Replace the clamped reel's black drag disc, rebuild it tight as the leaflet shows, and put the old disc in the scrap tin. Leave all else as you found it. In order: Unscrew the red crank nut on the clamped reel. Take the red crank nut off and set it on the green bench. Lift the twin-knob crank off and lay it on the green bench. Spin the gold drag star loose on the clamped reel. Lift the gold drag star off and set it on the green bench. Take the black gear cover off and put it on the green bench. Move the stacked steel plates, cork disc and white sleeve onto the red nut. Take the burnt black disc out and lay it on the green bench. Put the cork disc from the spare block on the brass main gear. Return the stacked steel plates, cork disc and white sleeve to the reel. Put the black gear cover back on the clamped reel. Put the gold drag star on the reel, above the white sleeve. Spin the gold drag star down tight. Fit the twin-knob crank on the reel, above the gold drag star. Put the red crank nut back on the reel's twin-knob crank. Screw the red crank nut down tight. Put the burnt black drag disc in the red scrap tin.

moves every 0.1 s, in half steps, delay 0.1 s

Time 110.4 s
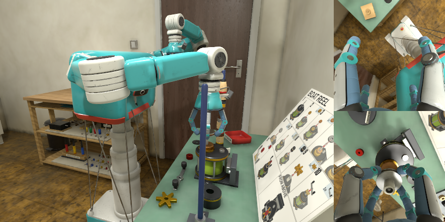C516 R530556389500600500473500404044t500471623i528500624m500528624r471500624e466512356 L509517491500600500467500406126t500573623i573500623m500427623r427500623e546480552

R498500499500440500500i497499499r504499499
R500500500500446500500i497499499r504499499
R499500502500492500500i497499498r504499498
R497500501500528500500i497499498r503499498
R497500501500506500500t500501500i497499499r503499499
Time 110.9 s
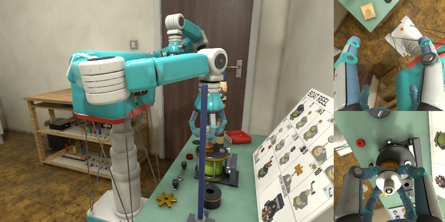C516 R530557389500600500505500400044t500471622i528500623m500528623r471500623e466512356 L509517491500600500467500406126t500573623i573500623m500427623r427500623e546480552

R499502502500468500500
R499514502500472500500
R497524501500494500500i497499499r504499499
R497528501500506500500i497499499r504499499
R499524502500508500500i498499500m500498500r503499500
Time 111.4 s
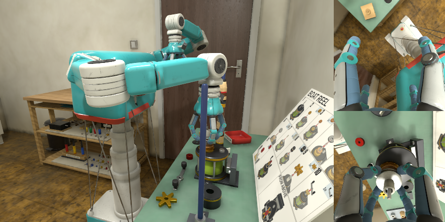C516 R530561389500600500512500401044t500471623i528500623m500528623r471500623e466514356 L509517491500600500467500406126t500573623i573500623m500427623r427500623e546480552

R497512501t500501500i499500500m500499500r501500500
R498502499t500499500i501500500m500501500r499500500
Rt500497500i502500500m500502500r498500500
Rt500496500i504500500m500504500r496500500
R499498502t500495500i505500500m500505500r495500500
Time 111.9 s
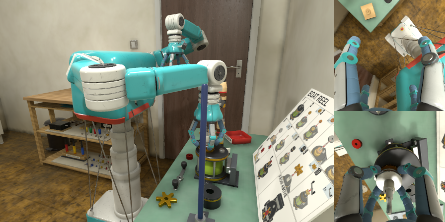C516 R530564389500600500508500400047t500469623i530500623m500530624r470500623e466516356 L509517491500600500467500406126t500573623i573500623m500427623r427500623e546480552

Rt500497500i505500500m500505500
Rt500498500
hold
R498492499
R498474499
R498454499
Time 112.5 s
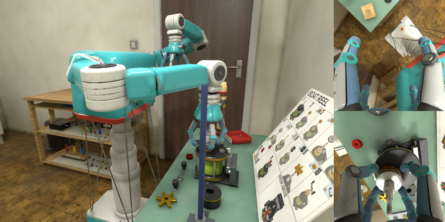C516 R530564389500600500508500400056t500465623i535500623m500535624r465500624e466516356 L509517491500600500467500406126t500573623i573500623m500427623r427500623e546480552

R499438502
R500426500
R498422495
R498422486500498500500t500496501i504500500m500504500r496500500
R495446454500492500500t500494501i505500500m500506500r494500500
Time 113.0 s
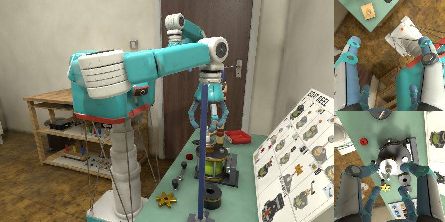C516 R530547389500600500508500400057t500465623i535500623m500535624r465500624e467508357 L509517491500600500467500406126t500573623i573500623m500427623r427500623e546480552

R492472421500488500500t500495500i505500500
R489506409500486500500
R490532412500486500500
R493558426500488500500
R492576441500490500500
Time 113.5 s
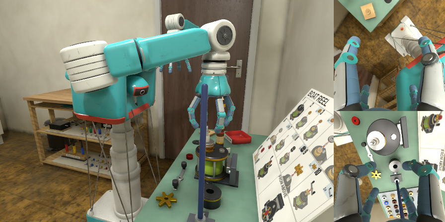C516 R528544369500600501519501402068t500460623i540500623m500541624r460500623e459506353 L509517491500600500467500406126t500573623i573500623m500427623r427500623e546480552

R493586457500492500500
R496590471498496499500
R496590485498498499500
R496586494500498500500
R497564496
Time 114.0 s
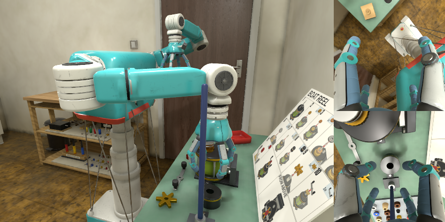C516 R527568358500600500525500403068t500459623i540500623m500541624r460500623e455516351 L509517491500600500467500406126t500573623i573500623m500427623r427500623e546480552

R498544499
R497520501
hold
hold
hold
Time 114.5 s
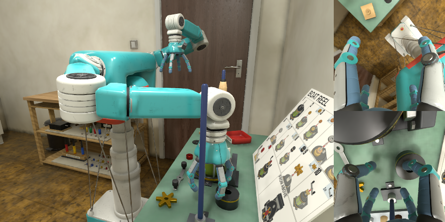C516 R526579357500600500525500403068t500459623i540500623m500541624r460500623e455521351 L509517491500600500467500406126t500573623i573500623m500427623r427500623e546480552

hold
R518490500
R538486498
R554486497
R560488495
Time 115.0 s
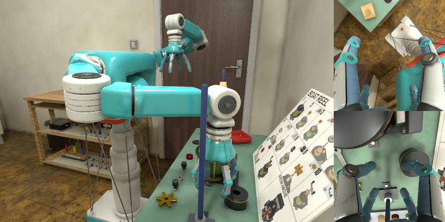C516 R531578357500600500525500403068t500459623i540500623m500541624r460500623e459521353 L509517491500600500467500406126t500573623i573500623m500427623r427500623e546480552

R546500497
R525512498
R510512498
hold
hold
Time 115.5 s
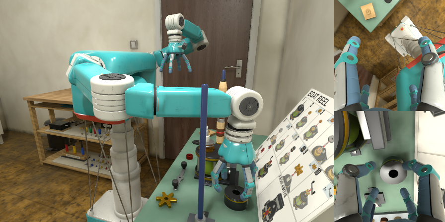C516 R541579356500600500525501403068t500459623i540500623m500541624r460500623e469522359 L509517491500600500467500406126t500573623i573500623m500427623r427500623e546480552

R497496501
R498498499
R504508500
R512518499
R507524499
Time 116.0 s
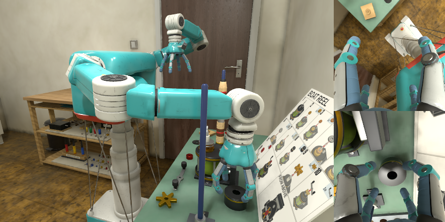C516 R542581356500600500525501403068t500459623i540500623m500541624r460500623e470523359 L509517491500600500467500406126t500573623i573500623m500427623r427500623e546480552

R503522499t500504500i496500500m500495500r505500500
R498514499t500505500i495500500
Rt500505500i495500500m500494500r505500500
Rt500505500i495500500m500494500r506500500
Rt500505500i495500500m500494500r506500500
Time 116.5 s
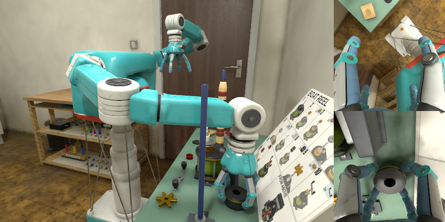C516 R543585356500600500525500403058t500464623i536500623m500536624r464500624e471525361 L509517491500600500467500406126t500573623i573500623m500427623r427500623e546480552

Rt500505500i495500500m500494500r506500500
Rt500504499i494500498m500493498r506500498
R499498502t500511496i483500495m500482494r517500494
Rt500518493i474500490m500473489r526500489
Rt500519493i473500489m500472488r527500489
hold
R496484498
R495460497
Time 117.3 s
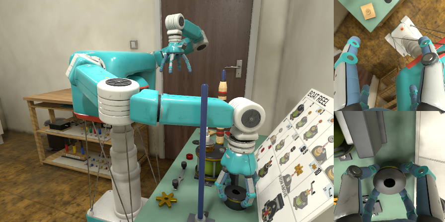C516 R543585356500600500525500403052t500467623i533500623m500533623r468500623e471525361 L509517491500600500467500406126t500573623i573500623m500427623r427500623e546480552

R486434498
R467414496
R458404505
R463402527
R469406547
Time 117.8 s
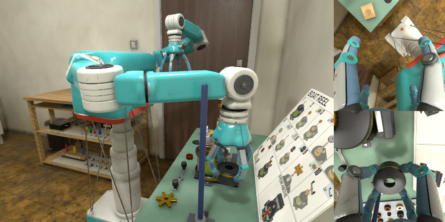C516 R536565356500600500525500403052t500467623i533500623m500533623r468500623e465516356 L509517491500600500467500406126t500573623i573500623m500427623r427500623e546480552

R474406556
R477412564
R479418574
R486436582e514466509
R493460591500500500500e522464515
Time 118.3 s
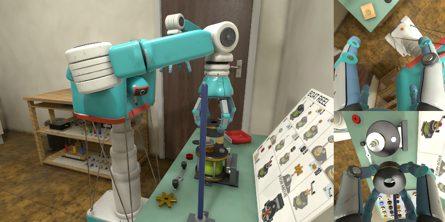C516 R530542374500600500526500403052t500467623i533500623m500533623r468500623e462506354 L509517491500600500467500406126t500573623i573500623m500427623r427500623e546480552

R496488580e522478515
R497512554
R499522526
hold
hold
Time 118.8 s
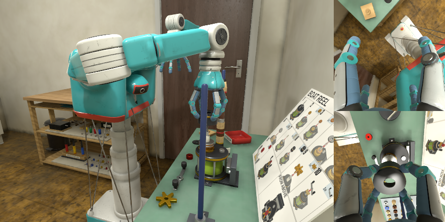C516 R530542389500600500525500403052t500467623i533500623m500533623r468500623e467502357 L509518491500600500467500406126t500573623i573500623m500427623r427500623e546479552

R497496501
hold
R498502499500504500500
R498506499500510500500
R498512499500512500500
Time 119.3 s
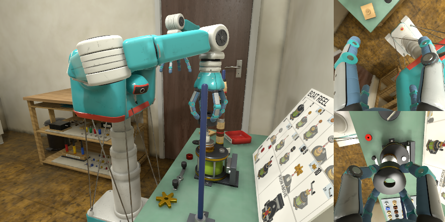C516 R529543389500600500523500403052t500467623i533500623m500533623r468500623e467502357 L509517491500600500467500406126t500573623i573500623m500427623r427500623e546479552

R497516501500512500500
R499522502498514499500
R499534502499518497500
R497542501500520500500
R496544498500520500500
